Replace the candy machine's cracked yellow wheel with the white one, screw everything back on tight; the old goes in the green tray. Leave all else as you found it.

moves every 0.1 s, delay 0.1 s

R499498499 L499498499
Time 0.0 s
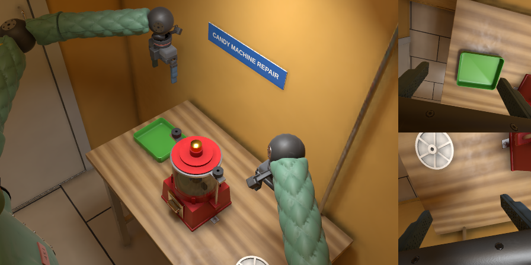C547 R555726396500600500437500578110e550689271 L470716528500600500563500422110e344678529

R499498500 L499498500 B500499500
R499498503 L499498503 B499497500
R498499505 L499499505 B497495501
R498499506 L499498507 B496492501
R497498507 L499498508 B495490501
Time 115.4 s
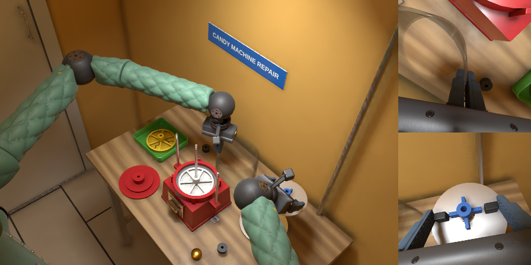C547 R568729407559564549564500423099e553694255 L520755469500600500408500539004e399693507

R458467517e504481530
R458467517e503479531
R458469516e502480532
R458470516e501481535
R457469517e500480537
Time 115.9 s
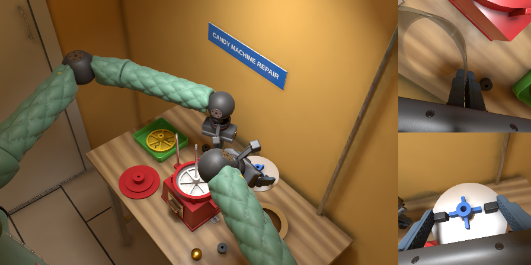C547 R543710416559564549564500423099e554682270 L520755469500600500408500539004e399693507

R456471517e498478538
R455471517
R455474517
R454476518
R457481517
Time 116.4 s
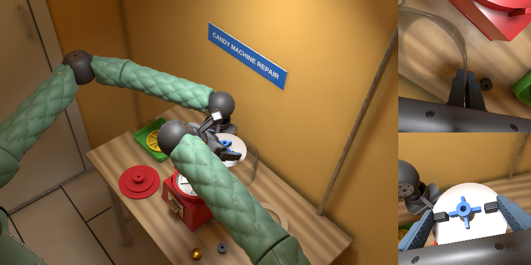C547 R521697424559564549564500423099e552669290 L520755469500600500408500539004e399693507

R460488516
R469499512e494492531
R477508508
R488513503
R496513500
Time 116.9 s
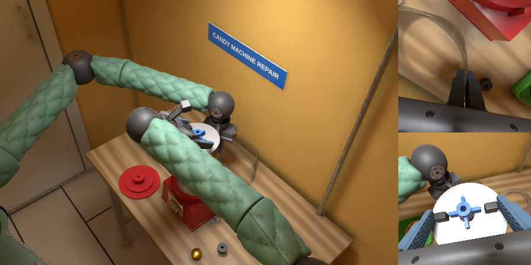C547 R502695432559564549564500423099e548661307 L520755469500600499408500539004e399693507

R499507499
R499502499
hold
hold
hold
R499500499
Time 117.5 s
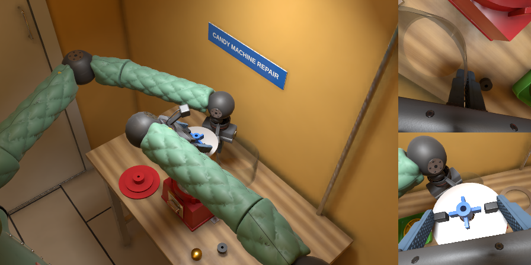C547 R502698432559564549564500423099e549663309 L520755469500600499408500539004e399693507

R499502498
R499503498
R499503499
R499503499
R499503499
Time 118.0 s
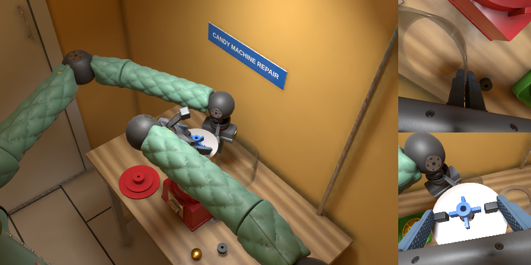C547 R502701432559564549564500423099e549664309 L520755469500600500408500539004e399693507

R499503500
R499504500
R499503499
R499503499
hold
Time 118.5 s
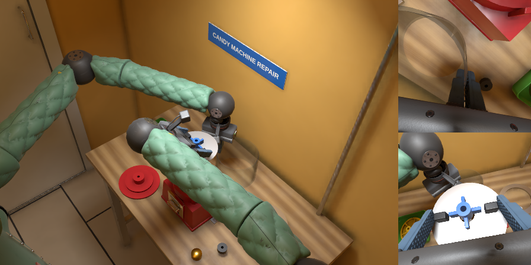C547 R502703432559564549564500423099e550665309 L520755469500600500408500539004e399693507

hold
hold
R499511500
R499524500
R499533499
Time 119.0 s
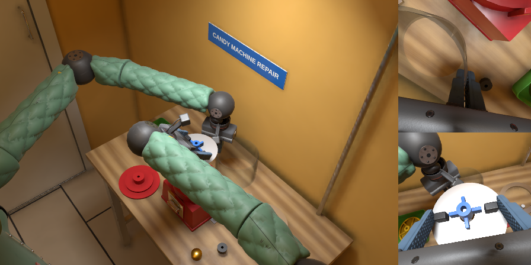C547 R502708432559564549564500423099e550667309 L519755469500600500408500539004e399693507

R499538499
R499541500e505525508
R499539500e505523506
R499534499e504523506
R499530499e504521505
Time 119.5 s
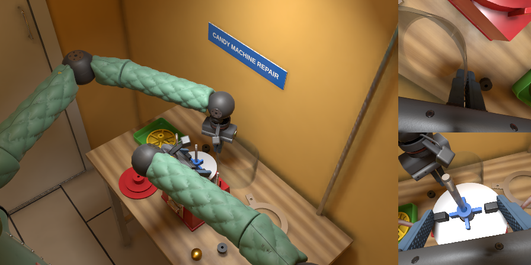C547 R502729432559564549564500423099e553678313 L519755469500600500408500539004e399693507

R499523500
R499517499
R499513499
R499511500
R499511500
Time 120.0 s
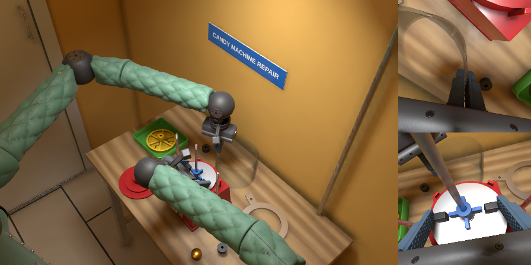C547 R502740432559564549564500423099e554685315 L519755469500600500408500539004e399693507

R499509499
R499504499
hold
hold
R500499500500500500510
hold
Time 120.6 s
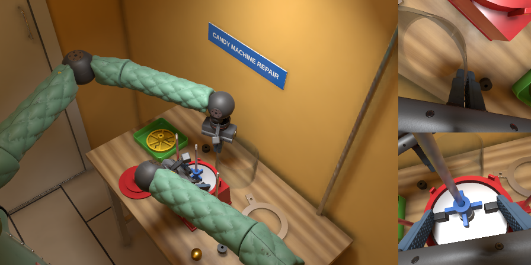C547 R502744432559564549564500423099e554688315 L519755469500600500408500539004e399693507

R499499499
hold
R499491499
R499478500
R500464500499501502473
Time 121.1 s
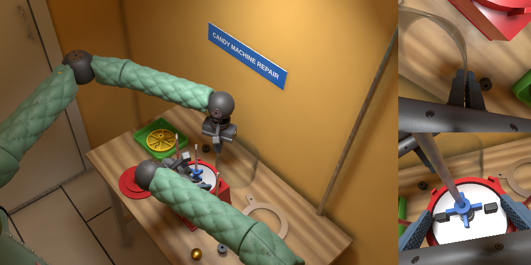C547 R502742432559564549564500423109e554687315 L519755469500600500408500539004e399693507

R502453500498502505500
R506447500497502506500
R512448501497502507500e497478485
R522454501497502509500 L499494499
R532460501496503509500 L499483499
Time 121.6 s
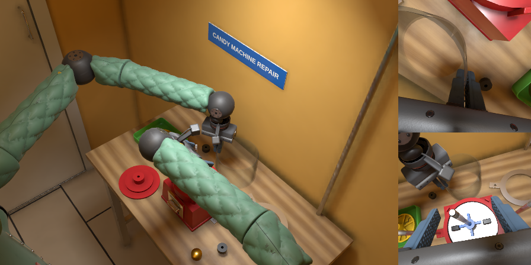C547 R506716433553573544561503421082e552675310 L519755469500600500408500539004e399693507

R540470498495503510500 L500467499
R547483494495503510500 L500453499500498499500e502482496
R549497488495504510500 L499446498500497499500e502478495
R548508483495504510500 L498444497500497499500e504479494
R545517479495504510500 L497444497500496499500e503479494
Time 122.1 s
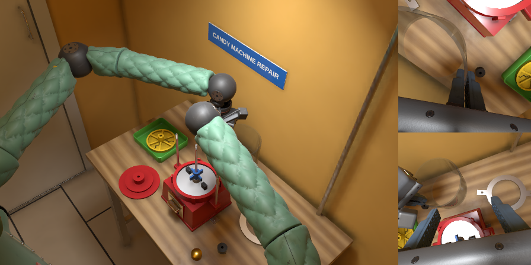C547 R531707430540586533555506417082e554674297 L519734469500600500407500537004e398685506

R540524476495505510500 L496446496500496500500e504479493
R536528472494505510500 L495444496500496500500e504478492
R531530469494504510500 L494445495500496499500e504480492
R528533467494504510500 L492444494499495499500e502479492
R523535465494505509500 L490446492499495499500e502479492
